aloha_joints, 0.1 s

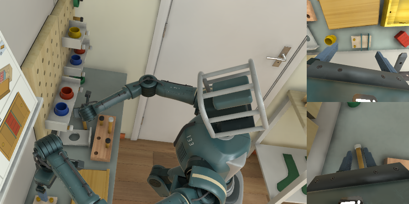R joints 83 5 -100 56 48 -92 -69, 638 -139 50, 40 -57 -72, -82 -57 0, 34. L joints 114 51 -101 80 104 -101 29, 511 328 243, 0 0 -100, 0 100 0, 110. Torso joints 253. Base. Camera 228 693 1133, 6 -69 -72, -94 -28 18
[1.992, 0.882, -1.756, 1.398, 1.809, -1.756, 0.513, 1.00, 1.448, 0.088, -1.746, 0.973, 0.846, -1.605, -1.206, 0.31, 0.253, 0.000, 0.000, 0.000]

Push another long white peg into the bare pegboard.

[1.992, 0.882, -1.756, 1.398, 1.809, -1.756, 0.513, 1.00, 1.407, 0.075, -1.758, 0.937, 0.821, -1.562, -1.199, 0.31, 0.253, 0.000, 0.000, 0.000]
